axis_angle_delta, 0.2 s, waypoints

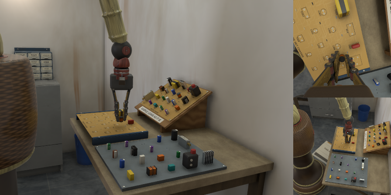R 527 -107 66, 0 -1 -100, 83 -55 1, 16. Camera -152 -984 412, 67 71 -23, 73 -68 4

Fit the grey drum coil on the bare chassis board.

position: 0.4 3.0 -1.0; rotation: 0.03 0.00 1.00 13.0; gripper: 0.9
